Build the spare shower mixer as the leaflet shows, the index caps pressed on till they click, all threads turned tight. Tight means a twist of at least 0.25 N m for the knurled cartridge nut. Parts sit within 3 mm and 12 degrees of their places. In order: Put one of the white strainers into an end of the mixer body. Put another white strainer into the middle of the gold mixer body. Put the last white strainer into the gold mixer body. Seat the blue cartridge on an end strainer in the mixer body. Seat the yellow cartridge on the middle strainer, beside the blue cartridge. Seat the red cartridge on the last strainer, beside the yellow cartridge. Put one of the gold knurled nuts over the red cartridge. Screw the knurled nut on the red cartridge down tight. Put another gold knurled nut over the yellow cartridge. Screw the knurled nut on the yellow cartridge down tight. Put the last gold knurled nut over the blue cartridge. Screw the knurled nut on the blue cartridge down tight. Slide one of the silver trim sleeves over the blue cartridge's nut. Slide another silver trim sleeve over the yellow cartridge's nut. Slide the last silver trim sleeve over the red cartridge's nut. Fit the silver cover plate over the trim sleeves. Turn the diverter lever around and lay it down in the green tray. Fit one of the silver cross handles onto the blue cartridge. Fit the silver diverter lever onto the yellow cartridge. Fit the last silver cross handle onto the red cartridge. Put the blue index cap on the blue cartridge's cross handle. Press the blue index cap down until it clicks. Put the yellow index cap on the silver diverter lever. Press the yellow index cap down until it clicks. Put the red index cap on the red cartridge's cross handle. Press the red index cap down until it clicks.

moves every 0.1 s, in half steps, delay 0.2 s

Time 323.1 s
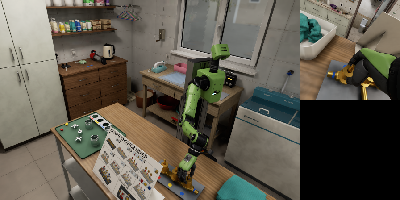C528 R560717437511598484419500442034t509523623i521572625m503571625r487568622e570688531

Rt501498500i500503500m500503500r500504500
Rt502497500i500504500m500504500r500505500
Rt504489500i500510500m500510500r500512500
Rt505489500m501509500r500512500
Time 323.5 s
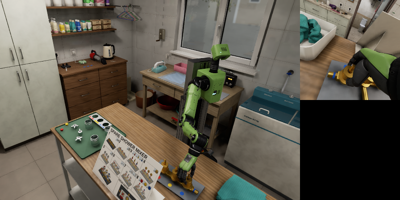C528 R561717436512598483418500442040t508519624i522574625m503573625r487571622e570688531

Rt505493500i500506500
hold
hold
Rt501501501i499500500
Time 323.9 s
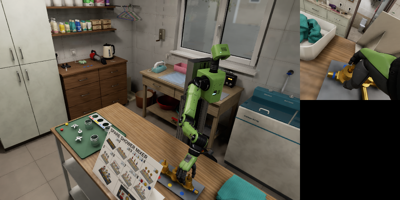C528 R560717436512598483418500442059t514510624i522583625m504583625r487583622e570689531

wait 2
R500488502
R500476502500502500500
R500464500502498502500
R502456500506490504500
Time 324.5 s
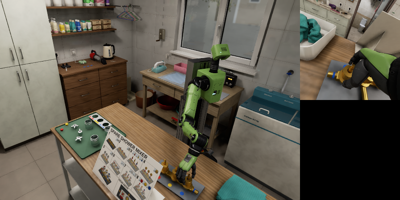C528 R560716437511598484418500443058t515511625i521583625m504583625r487584622e569688531

R502444498510482508500
R502436498510478508500
R500430500510476510500
R498430502510474510500
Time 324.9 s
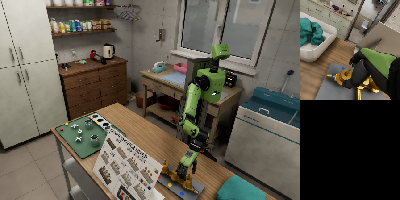C528 R560707437509599488422500437058t515511625i521583625m504583625r487584622e570684529

R494436506510476510500
R488446512508484508500
R478462520504498506500
R470478528502508504500
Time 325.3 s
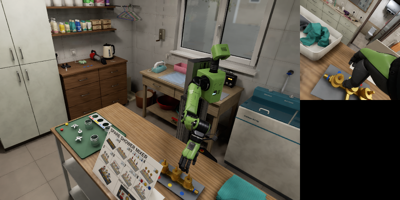C528 R560693438503600497435500424058t515511625i521583625m504583625r487584622e571676525

R470490530502514502500
R476496524502516500500
R486500514
R496500506500504500500
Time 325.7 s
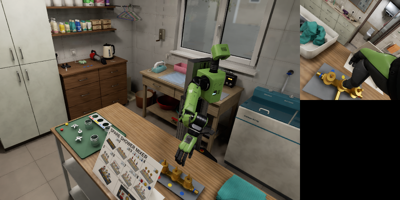C528 R554687443500600499432499426058t515511625i521583625m504583625r487584622e567675526

R500500502
hold
hold
Rt500497500i501503501m500502501r500499500
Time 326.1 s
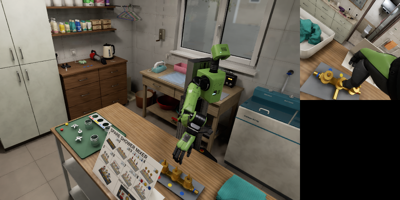C528 R552687445500600500429500430058t515511625i521583625m504583625r487584622e566676526

Rt500490500i501508501m501508501r500484495
Rt500483500i502516500m501516501r501467480
Rt501481499i502516499m502520500r502460457
Rt500486498m502516499r503472454
Ri501507499
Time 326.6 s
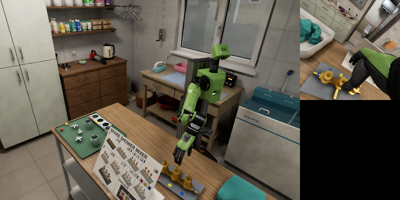C528 R552687445500600500429500430082t515498625i522595626m505594626r488559610e565676526

hold
Rt500499500r500500494
Rt500504501i500496501m500495500r500501496
Rt500512501i500489500m500487500
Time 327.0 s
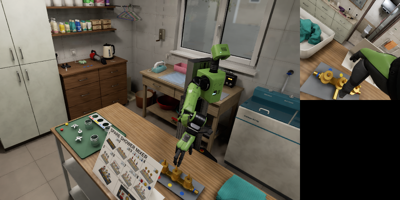C528 R552687445500600500429500430096t515488623i523604625m507606625r490539570e565676526

Rt500513501
R500498500t500512501i500493499m500488500
Ri501493499m500495500
Rt500504498i500495500m500495500
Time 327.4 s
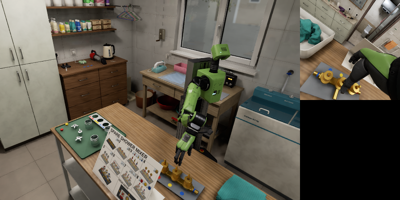C528 R552687445500600500429500430079t515500626i523593626m506594625r490540567e565676526

Rt500501499i500495500m500496500
Rt500503500
Rt500504500i500497500r500500499 B500500499
Rt500502500i501500500 B500500494
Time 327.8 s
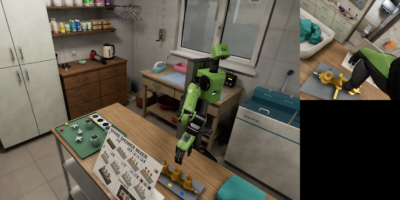C528 R552687445500600500429500430068t515505624i523587625m506588625r490540566e565675526

Rt500505500i500498500m500497500 B501500483
Rt500499500i500501500m500499500 B501500471
R498500502t500499500 B502500459
R496500502m500501500 B502500449
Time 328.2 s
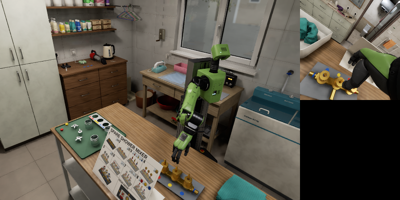C528 R546687447500600500427500432062t515509624i524585625m506586625r490540566e563675528

B503500440
B503500433
R500498500 B504500427
R498498502500500500500 B504500424
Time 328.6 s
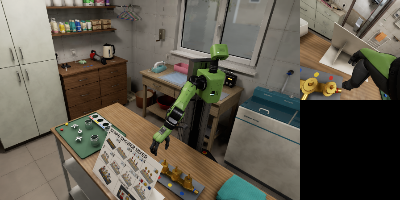C528 R517687461500600500417500445064t515507624i524586625m506586625r490540566e548675537

B504500422
B504500422
R502500500 B504500423
B503500427
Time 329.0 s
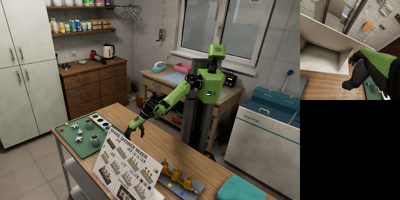C528 R480687489500600500406500465064t515507624i524586625m506586625r490540566e529675555

B503500432
B503500440
B503500449
R502500498 B502500460
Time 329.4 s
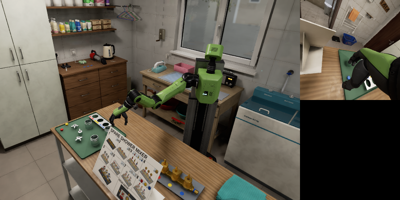C528 R453687521500600500401500486064t515507624i524586625m506586625r490540566e514675577

B502500471
R504500498 B501500483
R504500496
hold
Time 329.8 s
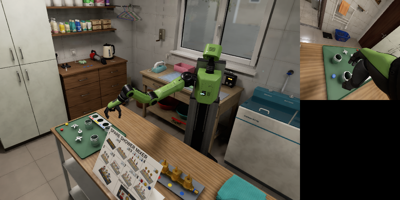C528 R442687540500600500400500497064t515507624i524586625m506586625r490540566e508675590

R502500500500500500500
hold
hold
R486500510500502500500
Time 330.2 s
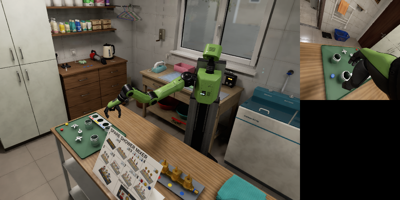C528 R442687541500600500400500497064t515507624i524586625m506586625r490540566e507675591

R470500522500506500500
R454498533500508500500
R447498539500508500500
R453498537
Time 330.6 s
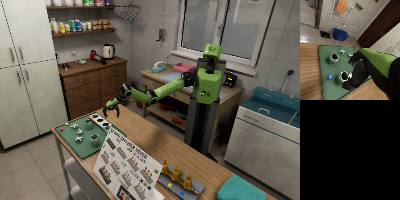C528 R438687543500600500400500500064t515507624i524586625m506586625r490540566e506674592

R464500529500502500500
R480500516
hold
R502500500500500502500
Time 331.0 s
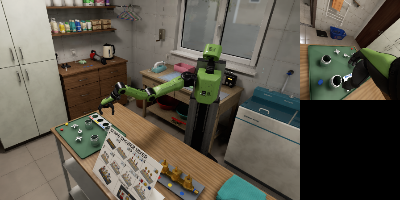C528 R428687550501600500400501503064t515507624i524586625m506586625r490540566e504669594

R502500500
hold
R500502500500502500500
R500512504500506500500
R498528508500510500500
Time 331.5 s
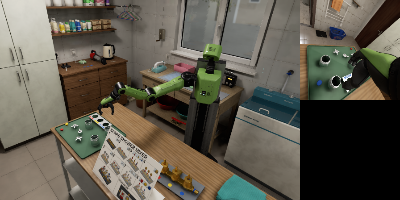C528 R428687551500600500400500503064t515507624i524586625m506586625r490540566e504669595

R498546508500510500500
R500562504500510500500
R502574500500510500500
R502580498500508500500
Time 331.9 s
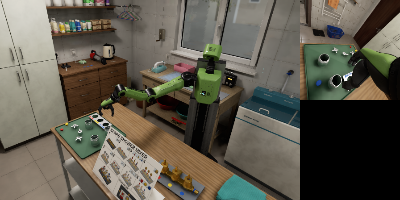C528 R428693552500600500400500509064t515507624i524586625m506586625r490540566e504672596

R500578498500506500500
R500572500
R500558500
R500544500
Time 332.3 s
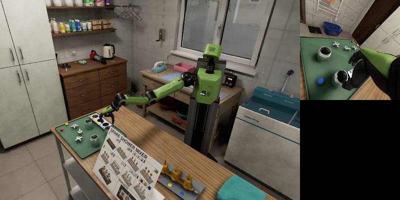C528 R428709552500600500401500515064t515507624i524586625m506586625r490540566e506678597

R500528500
R502518500
hold
R500502500
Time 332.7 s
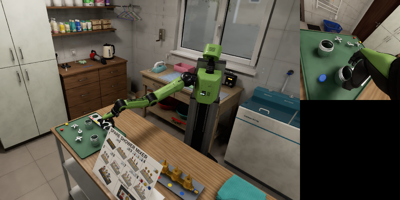C528 R428720552500600500401500516064t515507624i524586625m506586625r490540566e507682598

R500500500
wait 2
Rt500505500i500495500m500495500
hold
Rt500505500i500495500m500495500
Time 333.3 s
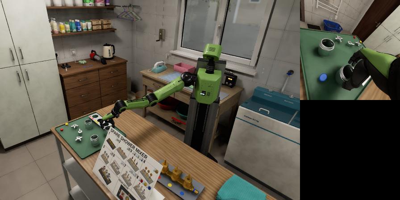C528 R428721552500600500401500516064t515507624i524586625m506586625r490540566e507682598

Rt500505500i500495500m500495500
Rt500504500i500495500m500495500
Rt500504500i500495500m500495500
Rt500504500i500495500m500495500
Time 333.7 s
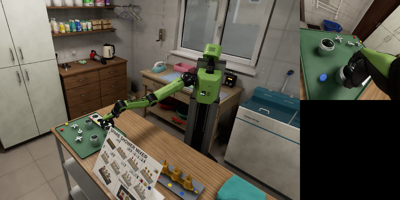C528 R428721552500600500401500516051t515513624i524579625m506579625r490540566e507682598

Rt500504500i500495500m500495500
Rt500501500i500499500m500499500
Rt501509499i500497499m500497499r500500499
Rt501517497i499494499m500494498r500500497
Rt502522496i499491498m500491497
R500492500t501520496r500500497
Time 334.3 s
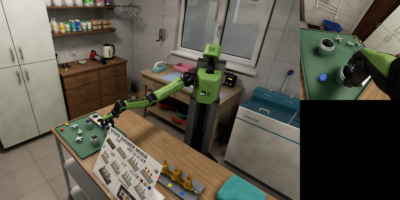C528 R428721552500600500401500516046t515515625i524575625m506575625r490540565e507682598

R500478500t501521496i499488498m500489497r500500497
R500460500
R502442500r500500497
R502426500500496500500r500501497
